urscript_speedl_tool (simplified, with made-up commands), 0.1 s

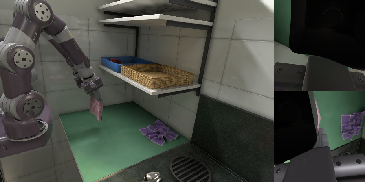R -184 346 830, 29 91 28, 76 -40 51, 2. L -246 348 911, 36 92 15, -77 38 -52, 4. Base. Camera 1415, 2 33 95, 100 -6 0

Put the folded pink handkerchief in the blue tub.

right: speedl(in_tool([0.155, 0.089, -0.155, -0.25, -0.04, -0.01]), a=5)
right: rq_move(255)
left: speedl(in_tool([-0.123, -0.088, -0.167, 0.22, 0.01, 0.02]), a=5)
left: rq_move(238)
set_base([0.000, 0.000, 0.00])
